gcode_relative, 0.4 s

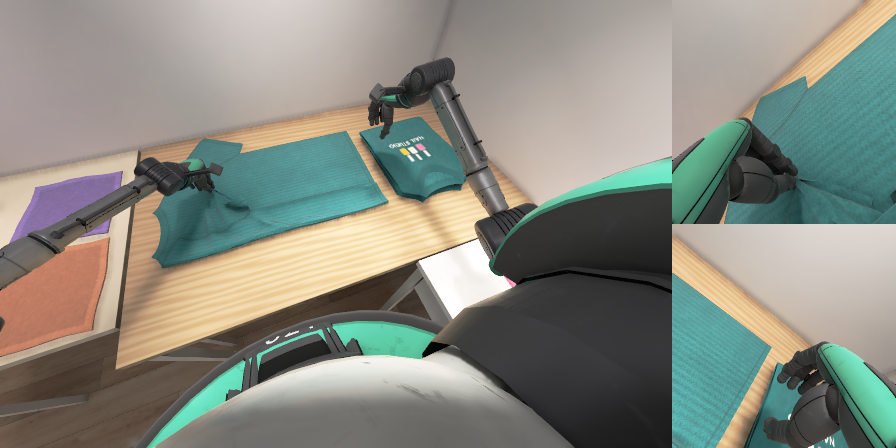R 576 -338 173, 8 1 -100, 100 2 8, 42, tips 15 18 125, 21 75 125, 4 76 125, -13 76 122, -27 78 110. L 639 175 45, 13 -1 -99, -99 8 -13, 0, tips 13 -40 125, 22 -50 125, 4 -47 125, -13 -47 122, -27 -49 109. Base. Head -20 56. Camera 86 -24 573, 49 -19 -85, -34 -94 2

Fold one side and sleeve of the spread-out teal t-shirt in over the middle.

T1 G91 G1 X0.0 Y0.0 Z0.0 A0.0 B0.0 C0.0 S41.9
T2 G91 G1 X10.2 Y1.7 Z-8.6 A0.4 B4.2 C0.0 S0.0
